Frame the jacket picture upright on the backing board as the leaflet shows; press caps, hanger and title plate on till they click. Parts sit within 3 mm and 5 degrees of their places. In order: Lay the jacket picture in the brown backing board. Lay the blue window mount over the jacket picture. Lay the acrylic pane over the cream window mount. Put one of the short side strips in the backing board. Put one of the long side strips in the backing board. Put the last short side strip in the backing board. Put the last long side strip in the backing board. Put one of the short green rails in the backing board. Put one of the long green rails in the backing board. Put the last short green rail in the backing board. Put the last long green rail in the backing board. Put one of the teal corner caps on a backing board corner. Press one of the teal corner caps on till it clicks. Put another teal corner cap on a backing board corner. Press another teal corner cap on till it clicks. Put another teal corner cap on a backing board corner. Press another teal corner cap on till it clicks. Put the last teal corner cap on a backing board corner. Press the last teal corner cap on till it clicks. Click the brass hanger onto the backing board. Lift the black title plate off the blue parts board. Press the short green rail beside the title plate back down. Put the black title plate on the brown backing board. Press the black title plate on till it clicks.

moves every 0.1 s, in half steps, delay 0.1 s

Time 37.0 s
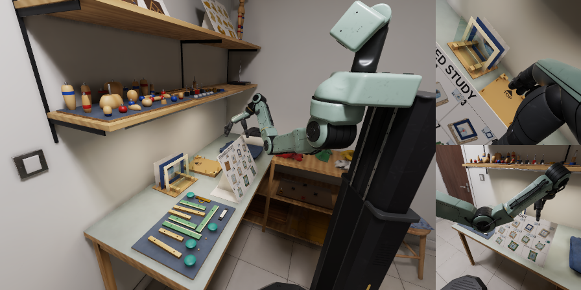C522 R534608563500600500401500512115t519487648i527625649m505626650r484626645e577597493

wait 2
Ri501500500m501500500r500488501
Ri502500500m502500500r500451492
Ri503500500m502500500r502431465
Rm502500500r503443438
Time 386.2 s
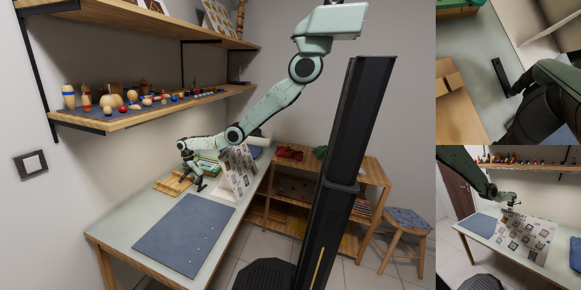C522 R462673513466593484594533492076t519488648i520613651m508552589r487549580e525579484

hold
Ri501505499
hold
Ri501506498
hold
R502502499t500506501i500501500
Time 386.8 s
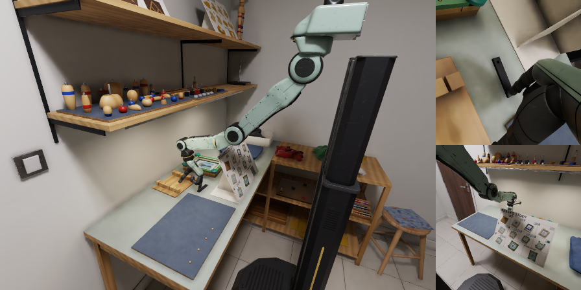C522 R462673513466593484594533492077t519488648i520615651m508552589r487549580e525579484

R502490499t500510501i500497500
R502476499498494501500t500511501i500492500
R504468501497482499500t500511500i500490499
R505472502495470498500t500510500i500491500
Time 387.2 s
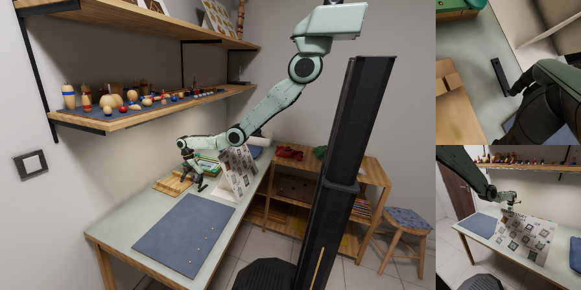C522 R463670513467593482594533495063t520499649i520610650m508552589r487549580e526581483

R505486502492456494500t500510499i499491495
R505498502493444492500t500509496i500490490
R505504502492436490500t500510489i501491485
R505508502493430487500t501510483i502491486
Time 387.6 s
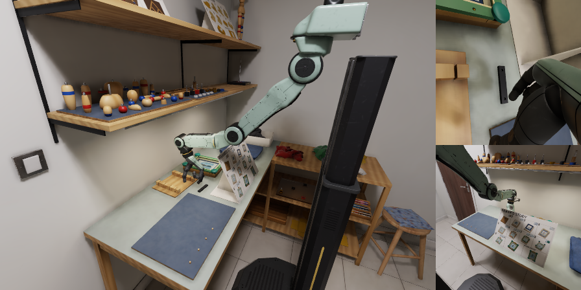C522 R465667513480592467591529528042t520513646i520596642m508552589r487549580e524579483

R506506500495426487500t502508484i502491491
R508506497497426486500t502507491i502491496
R508508497499426485500t501505497i500498499
R507508495501426485500t500504499i500497500
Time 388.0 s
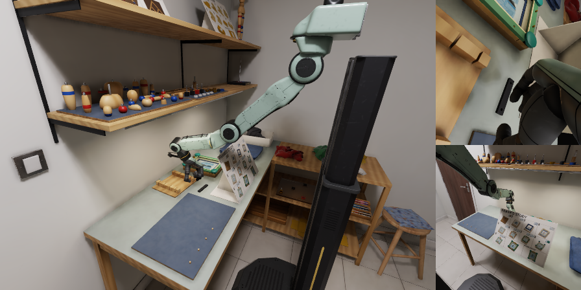C522 R468669512512591461565523573025t522524629i523584630m508552589r487549580e519575481

R508506493502426487500t500505500i500497500
R508508493504424488500t500501500
R511508494506424487500t500503500i500499500
R511508494509426488500t500500499i500498499
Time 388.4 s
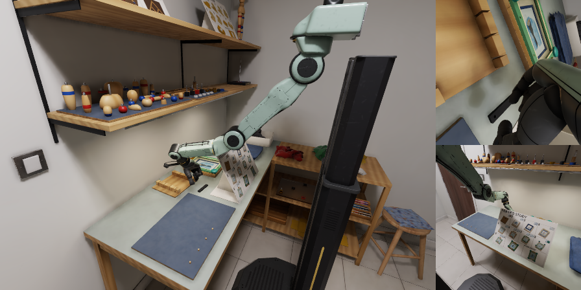C522 R470670512540589478516517597020t522528629i523581630m508552589r487549580e523581474

R511508494510426488500t500499500i500501500
R511508494513428489500t500501500i500500501
R513506495514430491500t500503500i500498500m500500499r500500499
R514504497514436493500t501506499i501494498m500500496r500500496
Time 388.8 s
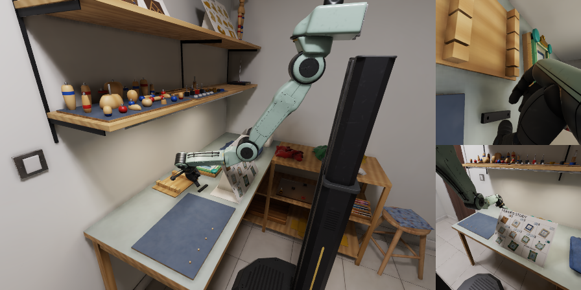C522 R473671513552585512463510592018t522529629i523581631m508552589r487549580e537591465

R514504497513442495500t500501500i500501500m500500501r500500501
R514506497514450497500r500500502
R513508500513456500500
R511512500511462500500
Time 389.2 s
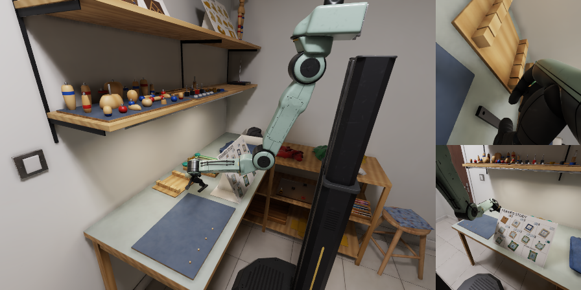C522 R475672514544580541428504569016t522531629i523581631m508552590r487549580e555599459

R509520501508470499500
R506526500506478500500
R504524501504488501500
R502520499
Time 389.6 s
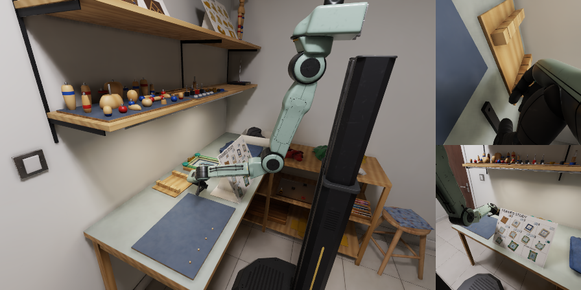C522 R477676514535576554415501553017t522531629i523582631m508552590r487549580e565601458

R500510500501498502500
hold
hold
hold
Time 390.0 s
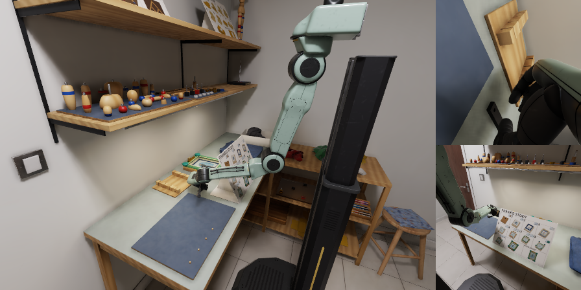C522 R477678514533576555414500552017t522531629i523582631m508552590r487549580e565601458

R505514502t500503500i500497500
R508526504498502501500t500505500i500495500
R505528502i501495500
R501524502i501495500
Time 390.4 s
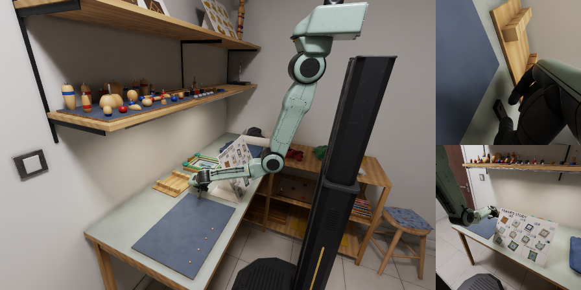C522 R478681515534577554415500552012t522535629i523578631m508552590r487549580e565601458

R500516500i501495500
R500508500t500501500i500495500
Rt500502500i500495500
R502506499t500503500i501495500
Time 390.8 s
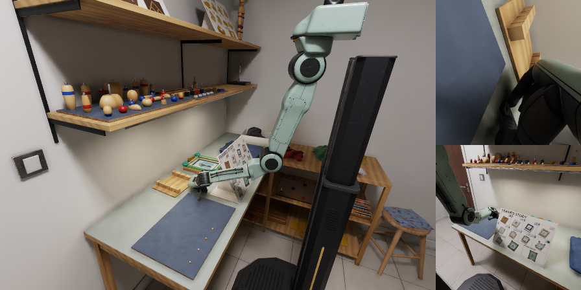C522 R478684515533577555415500552007t522537629i524573631m508552590r487549580e563601458

Rt500504500i501495500
Rt500499500i500499500
Rt501504497i501495497m500500498r500500498
Rt501510495i502490495m500499496r500500496
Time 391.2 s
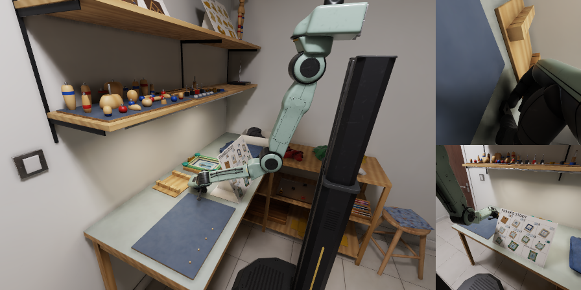C522 R477684515533577554415500552005t522538629i524571631m508552590r487549580e563601458

Rt502514493i503487493
Rt502513494m500500496r500500496
Rt501514494i502486493m500500496r500500497
Rt501514494m500500496r500500497
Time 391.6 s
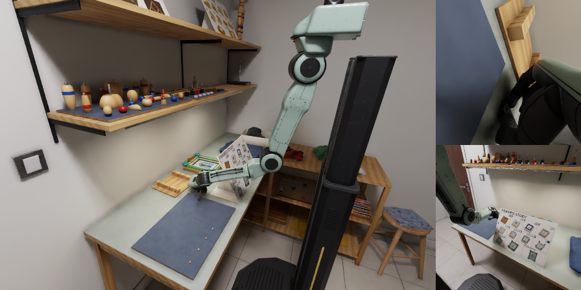C522 R477684515533577554415500552003t523539628i525571630m508552585r487549575e563601458

R504504499m500500496r500500497
R504492499m500500496r500501497
R502478499m500500496r500501497
R499460498498500501500t502512494i503488494r500501497
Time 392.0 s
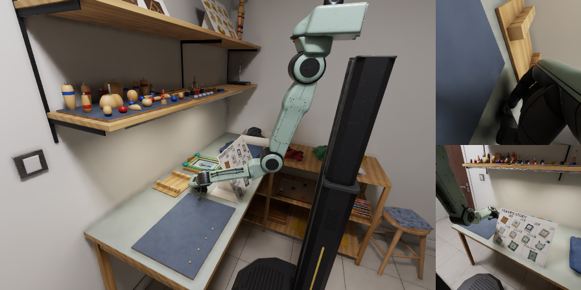C522 R478683515534577554415500552003t522539629i524571630m508552579r487549571e564601458

R497448492496500501500t501508496i501492496m500501498r500501497
R493438479486500509500t501507497i501493497m500501498
R485434465474502516500t501508496i501492496m500502498r499502499
R479438446460502525500t501510495i502490495
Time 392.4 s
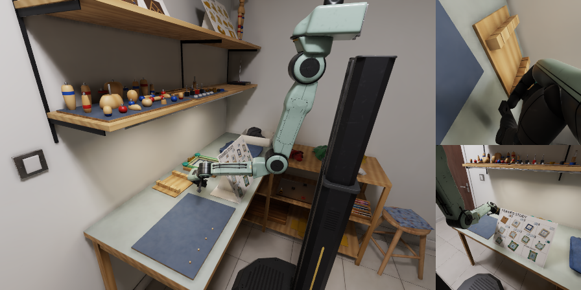C522 R476671511529583548415500552004t522539629i524570631m508553576r487551568e569602457

R470444428448502533500t501512494i502489494
R467450418441504536500t501513494i502488494
R463458413439504537500t502514493i503486493
R460464412438502539500
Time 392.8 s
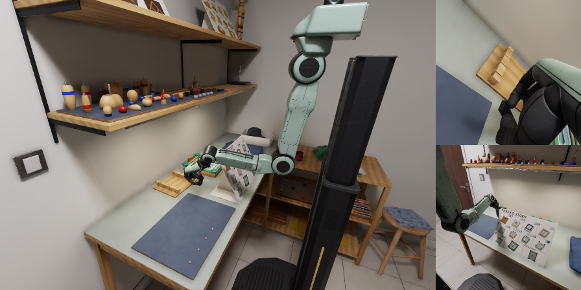C522 R469660493507599511416500554004t522539629i524570631m508554575r486552568e576603456

R460472412438502541500
R462480416440504540500i501487492
R463490415442504540500
R467500425447504536500
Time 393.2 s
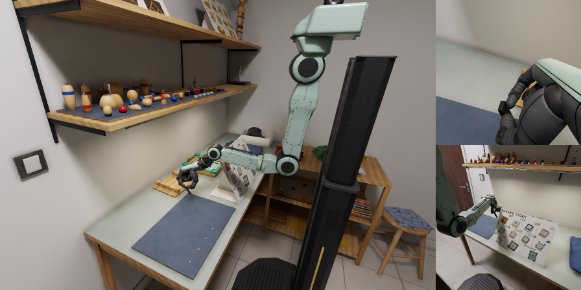C522 R459654472478592467417500555004t523539629i525570631m508554575r486552568e582603455

R473506435454502531500
R475510443457502528500
R479512454464504524500
R485514465473502520500
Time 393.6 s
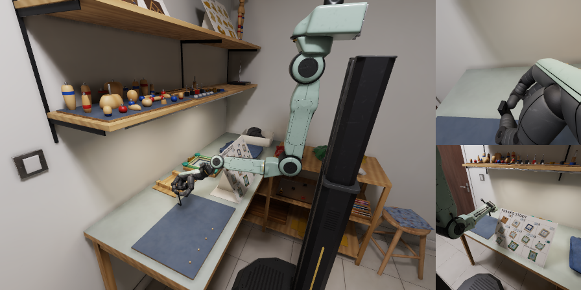C522 R452654457460569440417501556004t523538629i524570631m508554575r486552568e584603455

R486514467475502520500
R487514469476502517500
R489514474481502513500
R490514478483502510500
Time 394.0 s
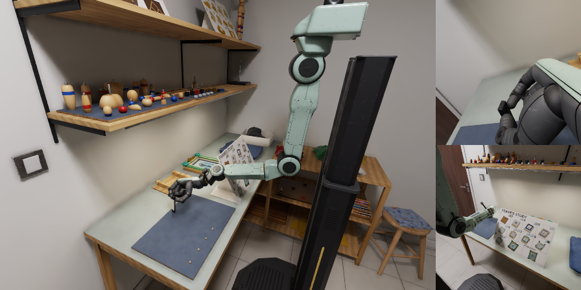C522 R449656449451552430418500557004t523538629i524570631m508554575r486552568e583603455

R491514480484502510500t501510495i502491495
R491516480484500510500t500507497i501494497r500500499
R493518479486500509500
R493522481488502508500
